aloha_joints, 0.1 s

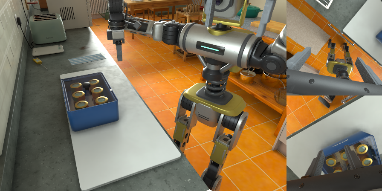R joints 95 81 -62 126 -69 115 90, 291 -329 249, 0 0 -100, 64 77 0, 50. L joints 163 20 -133 72 -28 108 -144, 369 163 480, 0 0 -100, 0 -100 0, 110. Torso joints 470. Base. Camera 878 343 615, -62 -56 -54, -67 74 -1
[2.844, 0.355, -2.314, 1.264, -0.482, 1.890, -2.517, 1.00, 1.654, 1.420, -1.084, 2.204, -1.197, 2.014, 1.565, 0.46, 0.470, 0.000, 0.000, 0.000]

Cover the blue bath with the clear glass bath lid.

done
